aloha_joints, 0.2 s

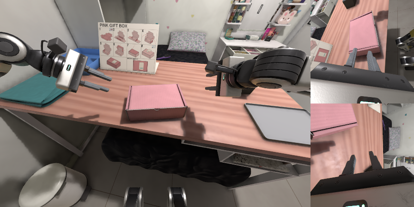R joints 92 68 -87 135 49 -70 -16, 466 -215 151, 76 9 -64, 65 -3 76, 41. L joints 69 72 -59 116 117 -58 -76, 428 173 169, 25 -75 -62, -84 14 -52, 31. Torso joints 360. Base. Head 0 46. Camera 121 0 384, 70 0 -72, 0 -100 0
[1.205, 1.265, -1.028, 2.026, 2.034, -1.010, -1.323, 0.28, 1.605, 1.187, -1.513, 2.362, 0.854, -1.229, -0.282, 0.37, 0.360, 0.000, 0.000, 0.000, -0.001, 0.800]

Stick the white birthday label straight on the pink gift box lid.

[1.244, 1.245, -1.033, 2.015, 2.013, -1.065, -1.209, 0.28, 1.528, 1.364, -1.528, 2.373, 0.694, -1.074, -0.319, 0.37, 0.360, 0.000, 0.000, 0.000, -0.001, 0.799]
